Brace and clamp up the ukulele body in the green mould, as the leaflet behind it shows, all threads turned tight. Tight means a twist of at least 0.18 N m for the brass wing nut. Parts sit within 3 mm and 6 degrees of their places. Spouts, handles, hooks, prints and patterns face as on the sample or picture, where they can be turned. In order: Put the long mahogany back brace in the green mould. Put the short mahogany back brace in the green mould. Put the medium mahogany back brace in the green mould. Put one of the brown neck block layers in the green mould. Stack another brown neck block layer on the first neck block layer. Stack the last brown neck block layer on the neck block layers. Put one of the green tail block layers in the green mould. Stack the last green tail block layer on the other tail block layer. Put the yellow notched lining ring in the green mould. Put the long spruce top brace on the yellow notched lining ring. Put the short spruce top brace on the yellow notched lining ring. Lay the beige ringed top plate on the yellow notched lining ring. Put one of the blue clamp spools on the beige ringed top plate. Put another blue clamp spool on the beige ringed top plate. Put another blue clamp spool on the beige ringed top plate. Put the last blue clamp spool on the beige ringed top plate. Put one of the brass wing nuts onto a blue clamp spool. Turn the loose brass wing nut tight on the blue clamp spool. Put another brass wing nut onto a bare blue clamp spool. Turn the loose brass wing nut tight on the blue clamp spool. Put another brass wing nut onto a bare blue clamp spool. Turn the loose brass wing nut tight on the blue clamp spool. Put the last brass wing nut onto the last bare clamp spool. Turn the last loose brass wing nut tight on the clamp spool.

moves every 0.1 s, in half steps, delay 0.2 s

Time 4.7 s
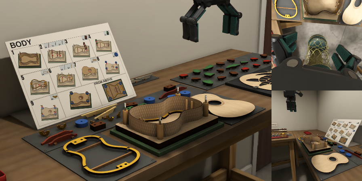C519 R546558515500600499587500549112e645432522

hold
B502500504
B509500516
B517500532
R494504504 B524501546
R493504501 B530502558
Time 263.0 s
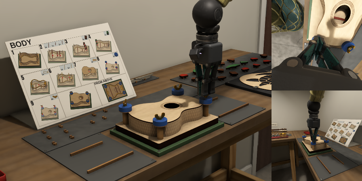C519 R551609560500600499450501587002e621466609

R501500498501608498500e475466464
R501500498501608498500
R501500498498608499500e470462457
R501500498498600499510e468464456
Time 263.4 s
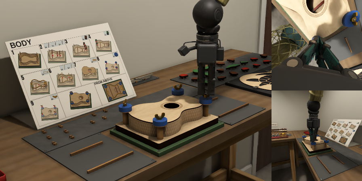C519 R551609560500600499527501596002e617459602

R501500498501564498507
hold
hold
R500498500498500499500
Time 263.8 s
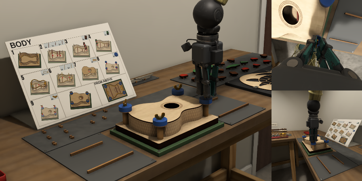C519 R551609560500600499581500558013e610451593

R498486499
R498474499498500499487e532500511
R504478500492500494500e545522535
R512490503482500487500e549550561
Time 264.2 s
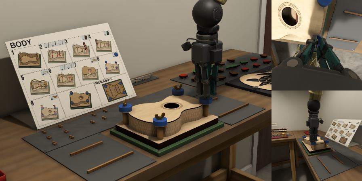C519 R551608560501600498582500557013e612451594

R513498506474500481500e548568572
R512498503470500479500e543572569
R513496500470500479500e535570561
R513492500470500479500e526566552
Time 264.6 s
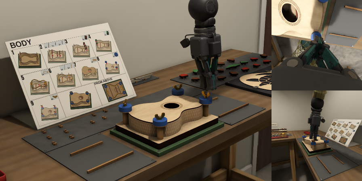C519 R553604561509599487582500557000e622460604

R513494502474500481500e518558542
R510498502476500484500
R504510500485500490500
R502520496
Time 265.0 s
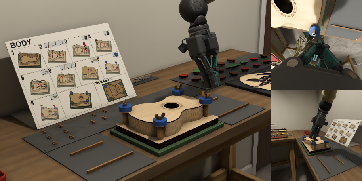C519 R555603561523591466582500557000e628474616

R510516483
R516504472
R499500471
R473500474e461496493
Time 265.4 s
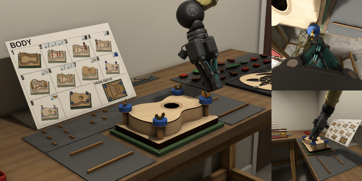C519 R557606560527588460582501557000e627478618

R457500473e449500491
R453500473e449502491
R463500494e469504496
R475500519e492510503
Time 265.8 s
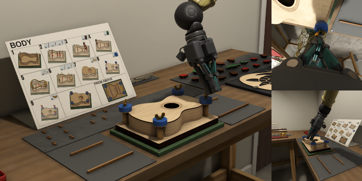C519 R553606554527588460582500557000e620477616

R484500534e506510507
R493502534e512508508
R508500530e523502507
R523500526e534504507
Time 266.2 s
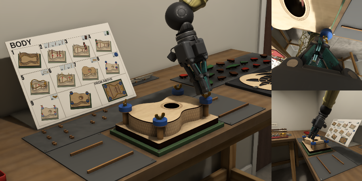C519 R547606556527588460582501557000e616478616

R534498523e540502508
R536500517e539502507
R531502504e527498504
R526502488e513496500
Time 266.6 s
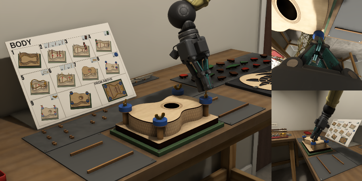C519 R551606562527588460582501557000e623479618

R524502472e504494497
R523504462501500498500e495494496
R502504463e477496493
R474502470
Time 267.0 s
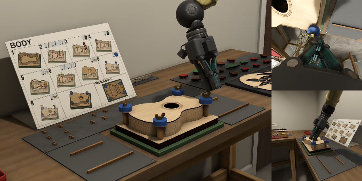C519 R556606561526588460582501557000e627478618

R456500470
R453500473
R462500495
R474500521e495512506
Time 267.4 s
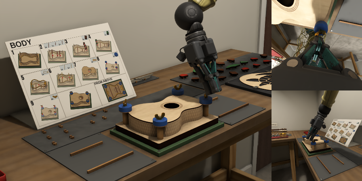C519 R553606554527588461582500557000e620477616

R485500533e510514511
R493500534
R508500530
R523500526
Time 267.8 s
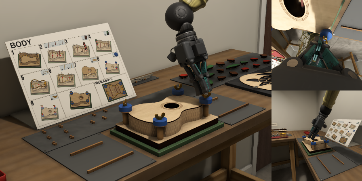C519 R547606556527588460582500557000e616478616

R534500523
R536502517e538504509
R530502503e528502507
R524500487e515498501
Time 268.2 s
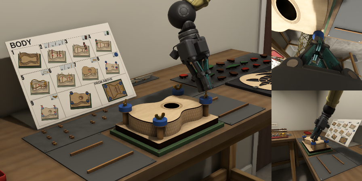C519 R551606562527588460582501557000e622479618

R524502472
R523502462
R502504463
R478502472
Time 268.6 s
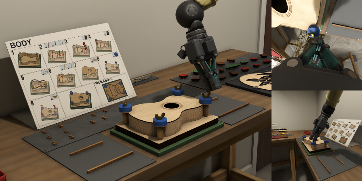C519 R556606561526588460582501557000e627478619

R475500483
hold
hold
hold
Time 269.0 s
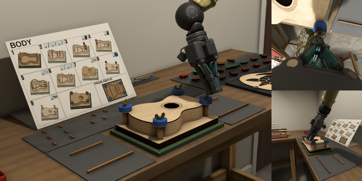C519 R555607555527588461582500557000e622477617

hold
hold
R480500486e480504499
R466500479e461504495
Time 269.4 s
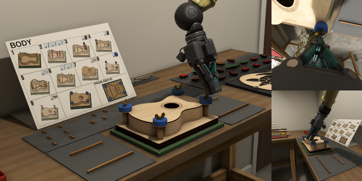C519 R555607555527588460582500557000e621477617

R464500496e470504497
R473500520e492508503
R483500532
R493500532
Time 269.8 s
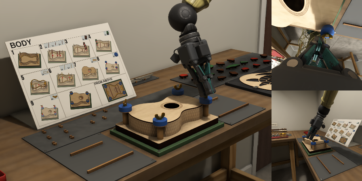C519 R549607553527588461582500557000e616478616

R508500530
R521500526
R534500523e540504510
R538500518e540504508
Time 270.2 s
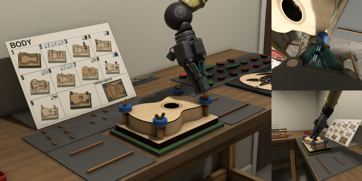C519 R547607559527588460582501557000e618479617

R531502504e529500505
R524502487e513496500
R524502469e504496497
R523504462
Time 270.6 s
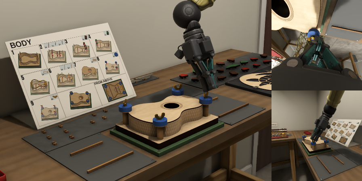C519 R554606563526588460582501557000e626480619

R502504463
R474504470
R456500470
R454500471
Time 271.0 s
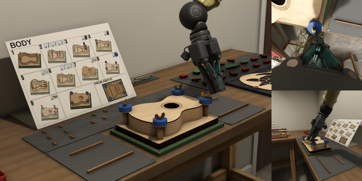C519 R558607557526588461582501557000e626478618

R462500495e471508500
R474500521
R485500535
R496498531
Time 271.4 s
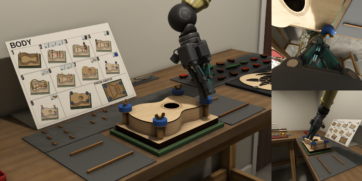C519 R549607552527588461582500557000e615478616

R500488518
R500480504504500502534
R504486500512500508500
R506498501522500515500e511458477
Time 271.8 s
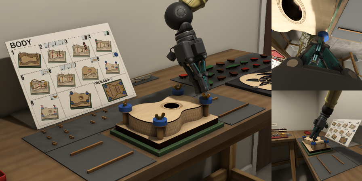C519 R547606558527588460582500557000e618479617

R507504503528500520500
R508506502530500521500
R508506502531500519500
R507506503529498518500
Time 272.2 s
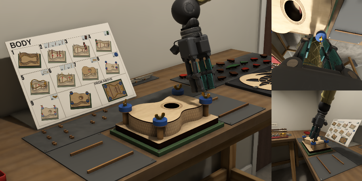C519 R548605559518594473582501557034e620470612

R507506503525498518500e471434431
R506508501521500517500e466444433
R504514500514500509500e464468454
R500516500505500503500
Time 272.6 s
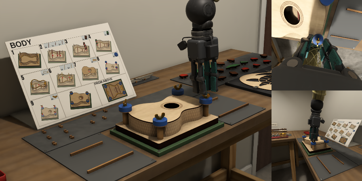C519 R550606560505600493582500558034e615455599

R500512500
hold
hold
R501500498500500500466
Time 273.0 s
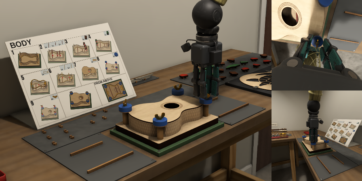C519 R551609560500600499582500557034e609451592

hold
hold
hold
R498498499
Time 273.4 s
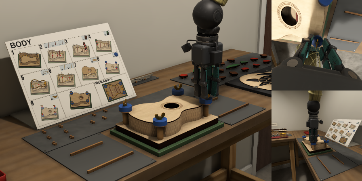C519 R551609560500600499582500557022e609451592

hold
hold
hold
R498498499500544500500
R498498499500590500500e464464445
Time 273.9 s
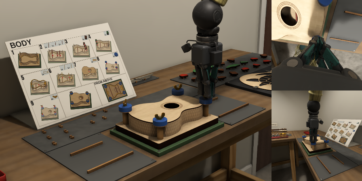C519 R551610560501600499582500557002e609451592

R499498497501608498500
R501498498501608498500e454462425
R501500498501606498500
R503500499501602498500
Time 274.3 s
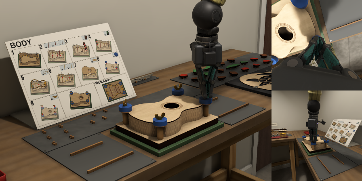C519 R551609560500600499600500499002e602445583

R504500497501590498500e461478437
R504500497501578498500e464482441
R504500495501562498500e461484437
R504500495501548498500e463488443
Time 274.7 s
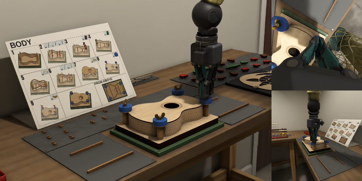C519 R550609560500600499576499434002e594439569

R504500495501530498500
hold
hold
R500500500500500500500
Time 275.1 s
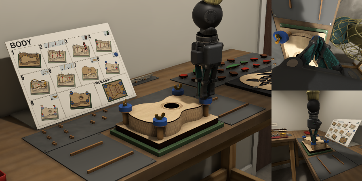C519 R550609560499600499554500416002e588437559

hold
hold
hold
R501500498500500500510
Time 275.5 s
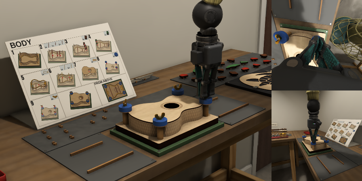C519 R550609560499600499554500416002e587437558

R501500498500500500507
hold
hold
R500498500
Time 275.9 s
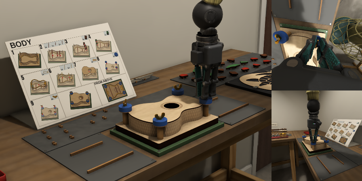C519 R550609560499600499554500416013e587437558

R501488498501502498500
R504474497e520482485
R502446496e553468481
R502418496500500500540
R509400491500502500540
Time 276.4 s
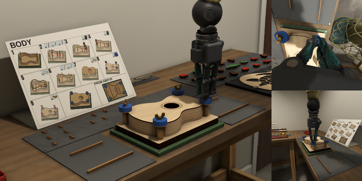C519 R551607560500600499553499416013e590435557

R516392485500502500540e627454476
R524402472500500500540e623460470
R534424461501500498540e602468462
R532456464501500498540
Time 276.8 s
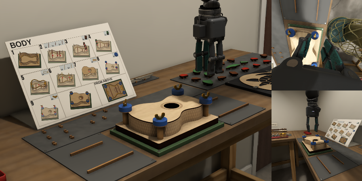C519 R552587558500600500553500415052e613425552

R520486476500500500528
R507502490
R501504498
hold
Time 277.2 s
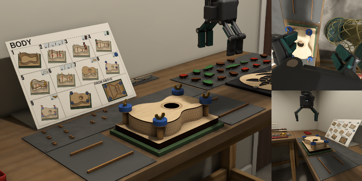C519 R558576551499600500553501415112e628420545

R501500498
hold
hold
hold
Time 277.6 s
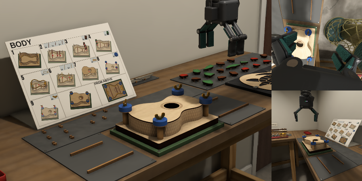C519 R559576551500600500553500415112e628420545

R498500499
hold
hold
R500500500
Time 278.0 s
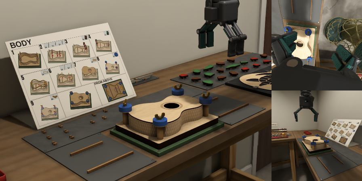C519 R559577551500600500553500415112e627420545

hold
hold
hold
hold
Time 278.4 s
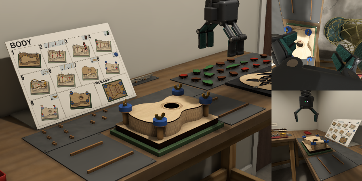C519 R559577551500600500553500415112e627420545

hold
hold
hold
hold
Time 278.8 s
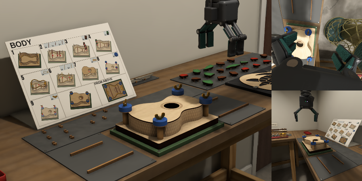C519 R558577551500600500553500415112e627420545

done
